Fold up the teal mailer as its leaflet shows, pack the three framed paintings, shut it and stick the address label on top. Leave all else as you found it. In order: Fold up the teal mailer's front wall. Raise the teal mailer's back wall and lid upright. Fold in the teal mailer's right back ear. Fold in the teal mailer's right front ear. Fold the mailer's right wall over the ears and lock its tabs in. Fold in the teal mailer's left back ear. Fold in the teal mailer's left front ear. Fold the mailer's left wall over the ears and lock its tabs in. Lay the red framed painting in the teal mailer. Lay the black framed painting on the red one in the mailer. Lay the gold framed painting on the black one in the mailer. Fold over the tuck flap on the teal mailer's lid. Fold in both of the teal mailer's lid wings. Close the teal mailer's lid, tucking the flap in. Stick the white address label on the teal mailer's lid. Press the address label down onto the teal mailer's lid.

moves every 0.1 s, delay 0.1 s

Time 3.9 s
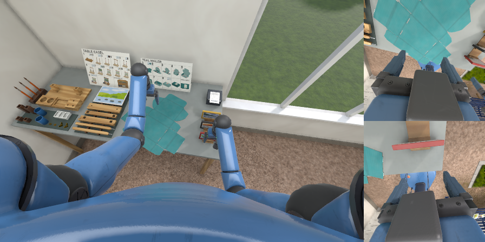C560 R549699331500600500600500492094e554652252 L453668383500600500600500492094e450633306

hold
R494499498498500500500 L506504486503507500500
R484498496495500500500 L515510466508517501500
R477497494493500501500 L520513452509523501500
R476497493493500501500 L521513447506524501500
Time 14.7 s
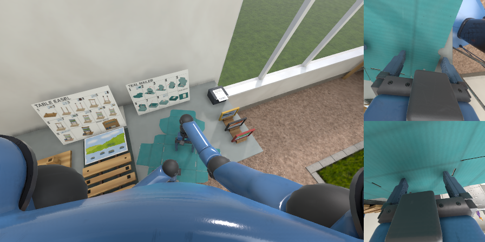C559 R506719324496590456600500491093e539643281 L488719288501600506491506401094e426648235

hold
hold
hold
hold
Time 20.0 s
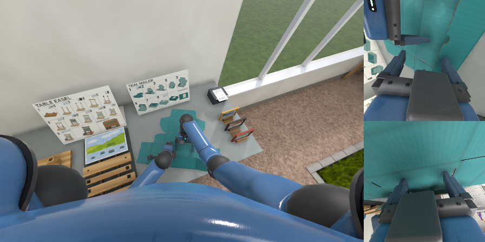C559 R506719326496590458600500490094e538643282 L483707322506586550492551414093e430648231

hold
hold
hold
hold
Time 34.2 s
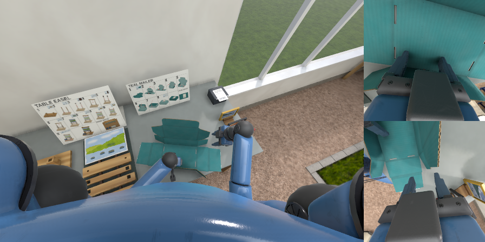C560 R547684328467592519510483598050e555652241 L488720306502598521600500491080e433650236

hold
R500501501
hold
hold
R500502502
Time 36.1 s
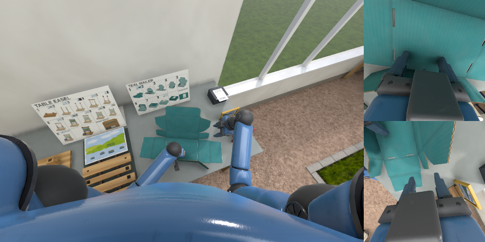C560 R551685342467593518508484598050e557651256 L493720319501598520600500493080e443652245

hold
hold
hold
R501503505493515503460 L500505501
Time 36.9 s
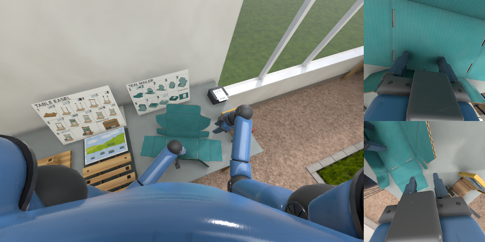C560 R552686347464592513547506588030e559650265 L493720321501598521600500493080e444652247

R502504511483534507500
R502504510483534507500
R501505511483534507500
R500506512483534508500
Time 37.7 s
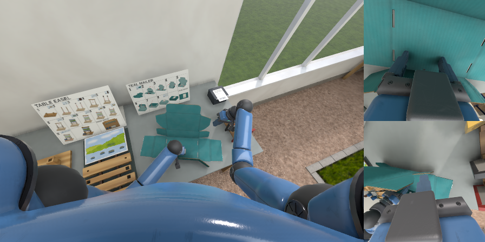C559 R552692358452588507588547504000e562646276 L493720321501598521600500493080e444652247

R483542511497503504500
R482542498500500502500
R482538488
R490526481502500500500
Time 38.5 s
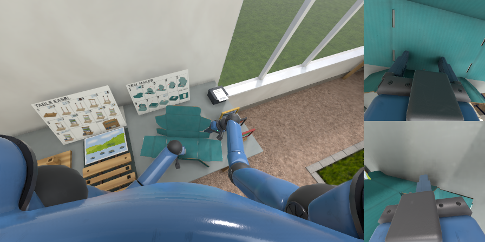C560 R543716349446584508584554495000e560649266 L493720321501598521600500493080e444652247

R484501464504499500500
R471501472507499499500
R463500480509500499500
R461499493510500500500
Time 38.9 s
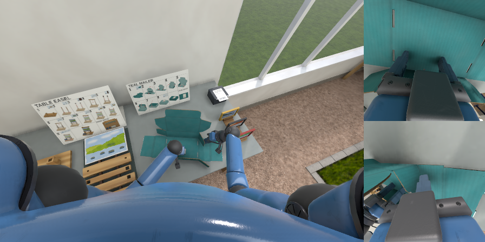C560 R536716336447584514584554499000e556652251 L493720321501598521600500493080e444652247

R463499506510500500500
R468500517509499500500
R474500522507499500500
R484499516504500501500
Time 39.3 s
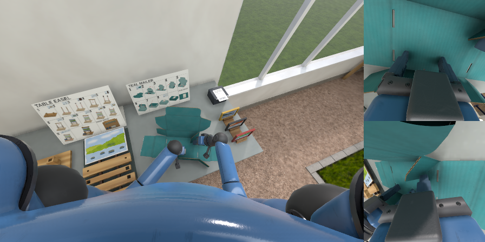C559 R519716339448581527585552508000e555652246 L493720321501598521600500493080e444652247

R495500507
hold
hold
R516496486493501497500
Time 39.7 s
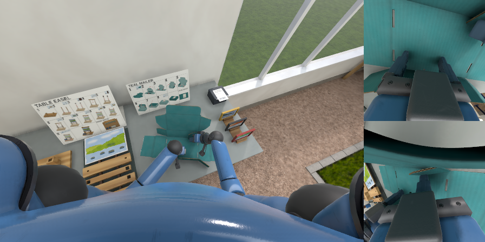C560 R516716341447580529585552509000e555652247 L493720321501598521600500493080e444652247

R530491471486501494500
R533481473484502490500
R530473480485502486500
R525471478487501484500
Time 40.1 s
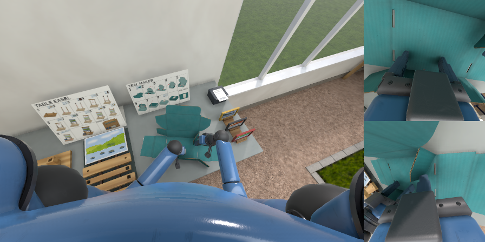C559 R527709331458589515590543498000e555652243 L493720322501598521600500493080e444652247

R521473469488501482500
R515477457489501482500
R509483447491500484500
R504491442495499487500
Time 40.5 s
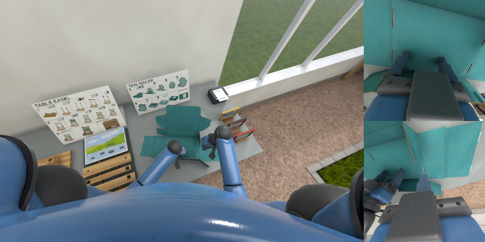C560 R535698314482598500598518492000e557652234 L494720321501598521600500493080e444652247

R500499442497500491500
R498507449498500494500
R498514461498500496500
R499525475497500498500
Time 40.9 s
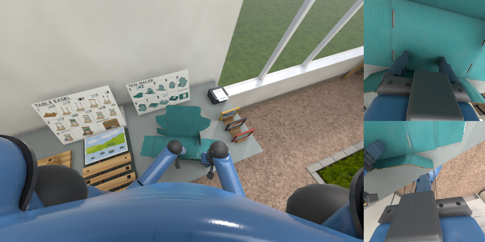C559 R535698293494600496599506492000e563649220 L494720322501598521600500493080e444652247

R499535487496500499500
R497536499496500500500
R495532507
R495522516499500501500
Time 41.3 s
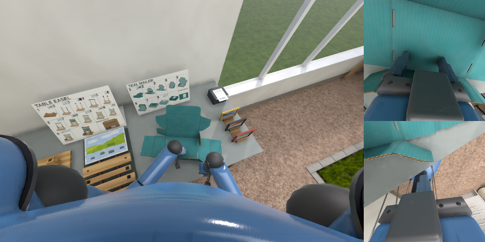C560 R534711285496600492600503491000e566648217 L493720321501598521600500493080e444652247

R497512523
R508505526500500502500
R519502527500500503500
R519500533500501506500
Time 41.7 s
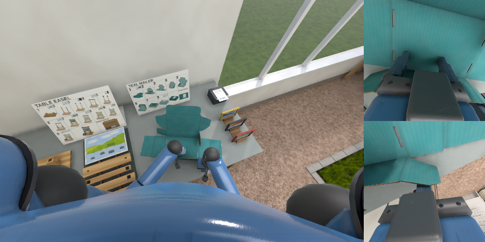C560 R535718295494599490599506491000e559650225 L494720321501598521600500493080e444652247

R513499539500501510500
R501499540499501512500
R488499537498501513500
R475498532497502515500
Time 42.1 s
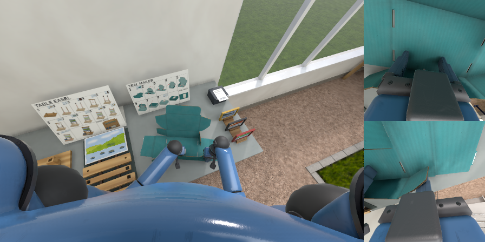C560 R538717311478597490597521490000e555652240 L493720321501598521600500493080e444652247

R465497526497503517500
R463498513496503517500
R464498500496503515500
R467498489496503512500
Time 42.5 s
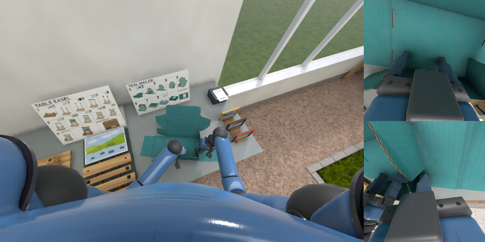C560 R524717319454588486589544484000e555652249 L493720321501598521600500493080e444652247

R472500483497502510500
R484500488
hold
hold
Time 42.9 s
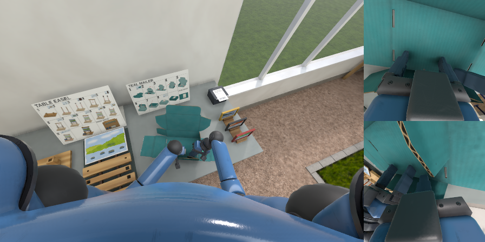C559 R514716314445582485583552481000e555652246 L494720321501598521600500493080e444652247

R500501501
R500501501
R503501503500500499540
R518501514504499495540
R534500523509498490540
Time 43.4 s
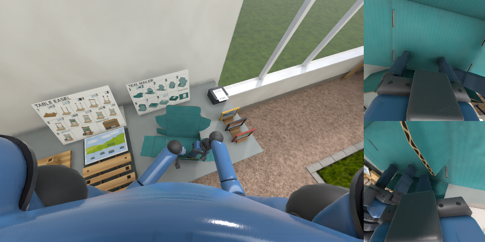C560 R515716315446583485584551482000e555652247 L494720321501598521600500493080e444652247

R540495516509498488540
R541490504507499488540
R545488498505499487540
R548489499505499485540
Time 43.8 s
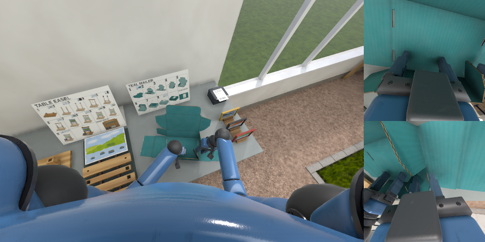C560 R531714320459591494591540489036e555652244 L493720321501598521600500493080e444652247

R550496507504499482540
R548503514503499480529
R536509514502500483500
R522513510501500489500
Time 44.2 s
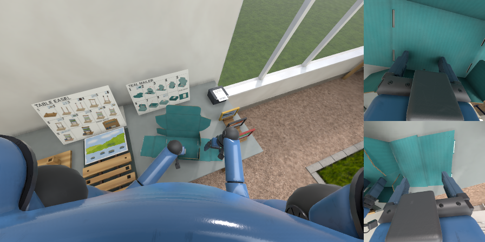C559 R552712322483599500598517492093e555652243 L493720322501598521600500493080e444652247

R510517505501500494500
R503519502
R501513501
hold
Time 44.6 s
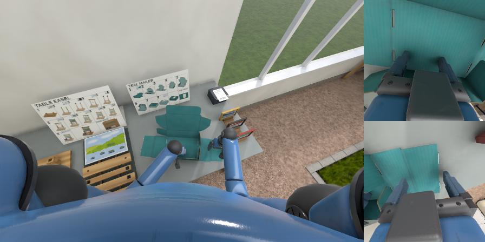C560 R558719324494600501599506492094e555652245 L494720321501598521600500493080e444652247

hold
hold
R498504501
R496507502
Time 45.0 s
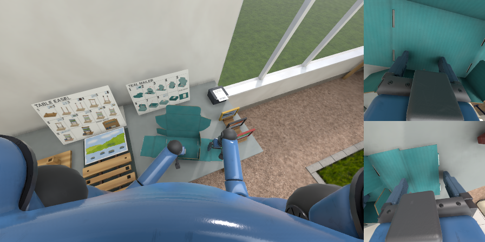C560 R558720324494600501599506492094e555652245 L493720321501598521600500493080e444652247

R494506502 L500510500
R491504502500499501500
R488503502
R487503503
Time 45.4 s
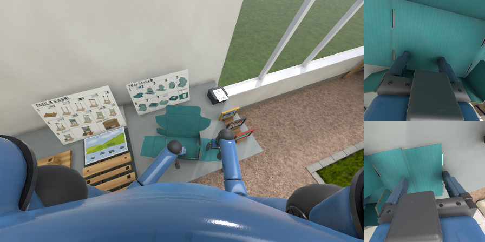C559 R555721325496600501600504492094e555652246 L493720322501598521600500493080e444652247

R489502503
R490500502
R491497501
R491494501500500504500
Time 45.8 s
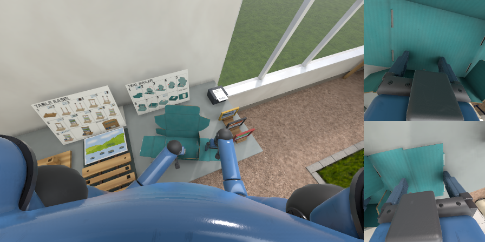C559 R554721325497600501600503492094e554652245 L493720321501598521600500493079e443652247

R492490501500500505500
R492488501500500506500
R490486501500500506500
R489485501500500507500
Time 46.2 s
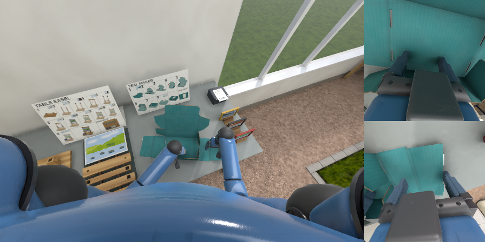C559 R553715325493600501599507493094e555652245 L493720321501598521600500493080e443652247

R487485501500500509500
R485486501500500509500
R484487501500500510500
R486491501500500510500
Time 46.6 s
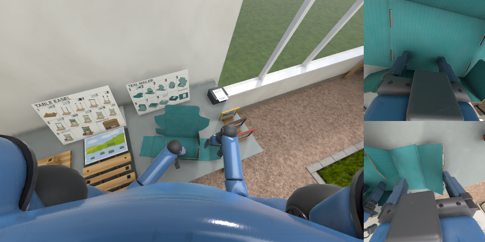C559 R550708325486599502599514493094e555652245 L493720322501598521600500493080e443652247

R496499501
R507507500500500503500
R515516500500500499500
R517522500499501496500
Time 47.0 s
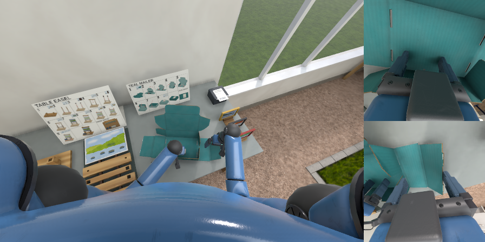C560 R552709325482598502598518493094e555652244 L494720321502598521600500493080e444652247

R512521500499501496500
R507517501500500497500
R503510501
hold
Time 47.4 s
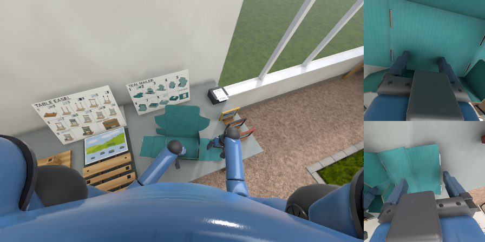C560 R556716325486599502599514493094e555652245 L494720321501598521600500493080e444652247

hold
hold
R494506502500500501500
R489509503500500503500 L500509501
R491498503500499508500 L500508500
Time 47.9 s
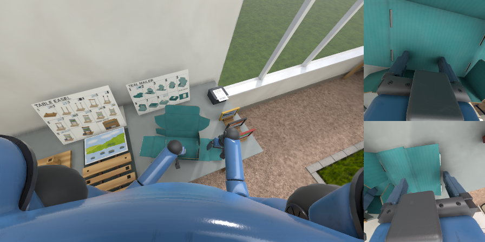C559 R554718325485599502599515493094e555652245 L493720321501598521600500493080e444652247

R493484502501499514500 L500507500
R491478502501500519500
R490477502501500523500
R491478502501499524500
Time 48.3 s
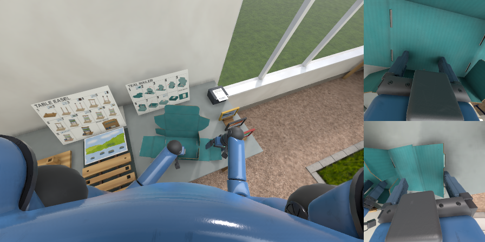C560 R552712325468595503594532493094e555652245 L493720321501598521600500493080e443652247

R492479501501499523500
R493482501501500522500
R495485501501500521500
R497491501501500515500
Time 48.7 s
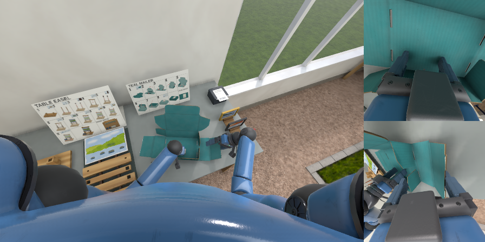C560 R548702325435576505575566495094e557652249 L493720321501598521600500493080e444652247

R497499502501500509500
R493508502
R489515502
R487517501499500499500
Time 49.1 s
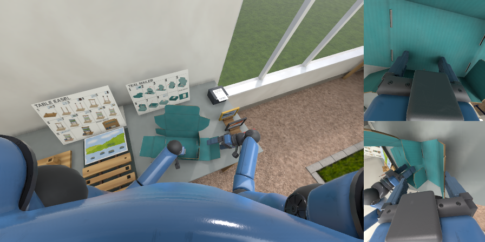C560 R547702325426567506567574496094e558652250 L493720321501598521600500493080e443652247

R487514501499500497500
R486499501500500495500
R483482501500500494500
R479474502500500495500
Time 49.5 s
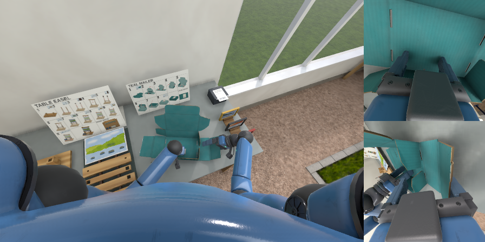C560 R541706325429571505570571495094e557652248 L493720321501598521600500493080e444652247

R475473503500500496500
R471477503499500496500
R468481503499500496500
R466487503500500496500
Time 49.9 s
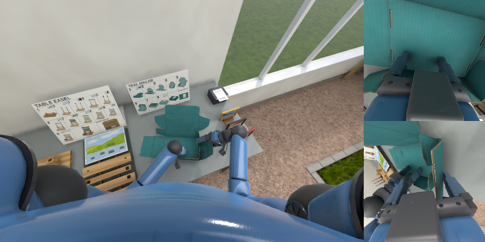C560 R529694326436577505577564494094e555652245 L493720321501598521600500493080e444652247

R465493503500500495500
R469501503500500494500
R475508503500500493500
R481515502499500493500
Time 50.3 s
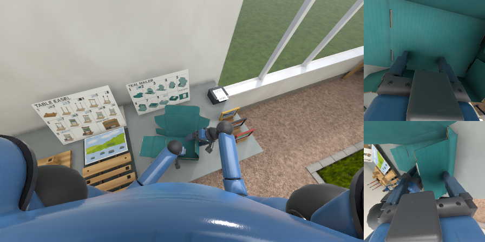C560 R516691327443582505582557494094e555652246 L493720321501598521600500493080e444652247

R485519502499500495500
R491516502
R496510501
R503498501500499508500
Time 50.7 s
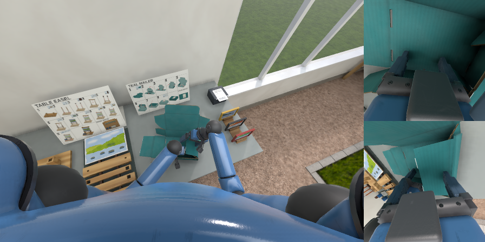C559 R511695329453588504588547494093e554652249 L493720322502598522600500493080e444652248

R512487500500499512500
R528487499501500513500
R542493498501500513500
R550503498501500513500
